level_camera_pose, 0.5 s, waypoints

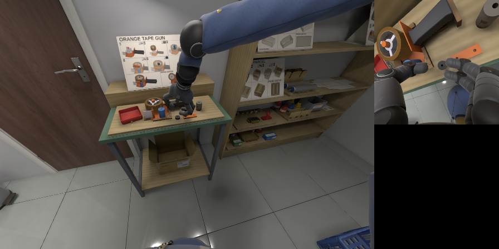R -55 375 550, -22 90 37, 91 33 -25, 35, tips 0 -29 158, 15 28 160, -15 28 160. Base. Camera 452, 0 66 75, 100 0 0
R486594388478590537591533475035t500500500i500500500m500500500 B500500500

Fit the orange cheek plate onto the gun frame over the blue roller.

R500595390493599512555514418035
